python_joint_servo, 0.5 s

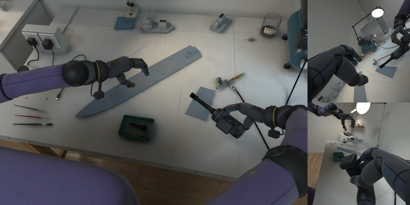R joints 92 47 -143 44 -159 -77 -88, 521 -389 143, -24 56 -79, 67 69 28, 34, tips 17 15 106, 26 65 107, 7 65 107. L joints 81 18 -83 88 42 -31 44, 580 -80 259, 24 -41 -88, -63 62 -47, 44, tips 17 -10 106, 26 -70 107, 7 -70 107. Torso joints 345. Camera 93 -313 896, 52 21 -83, 22 -97 -11
right.servo_j([1.603, 0.816, -2.496, 0.766, -2.783, -1.337, -1.537])
right.gripper.move(0.034)
right.move_thumb(0.017, 0.015, 0.106)
right.move_index(0.026, 0.065, 0.107)
right.move_middle(0.007, 0.065, 0.107)
left.servo_j([1.406, 0.318, -1.457, 1.542, 0.738, -0.549, 0.765])
left.gripper.move(0.044)
left.move_thumb(0.017, -0.010, 0.106)
left.move_index(0.026, -0.070, 0.107)
left.move_middle(0.007, -0.070, 0.107)
torso.move(0.345)

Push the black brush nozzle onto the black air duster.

right.servo_j([1.624, 0.967, -2.459, 1.071, -2.840, -0.955, -1.947])
right.gripper.move(0.019)
right.move_thumb(0.019, 0.053, 0.091)
right.move_index(0.026, 0.039, 0.096)
right.move_middle(0.007, 0.051, 0.102)
left.servo_j([1.406, 0.319, -1.459, 1.541, 0.741, -0.547, 0.763])
left.gripper.move(0.045)
left.move_thumb(0.016, -0.010, 0.105)
left.move_index(0.026, -0.070, 0.106)
